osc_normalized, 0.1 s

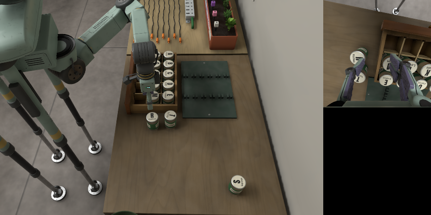R 524 -155 113, 0 0 -100, 5 100 0, 66. Base. Camera 480 -780 930, 8 57 -82, 98 -19 -3

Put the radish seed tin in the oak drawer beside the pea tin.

[-0.002, -0.080, 0.005, 0.003, -0.003, -0.309, -0.09, 0.000, 0.000, 0.000]
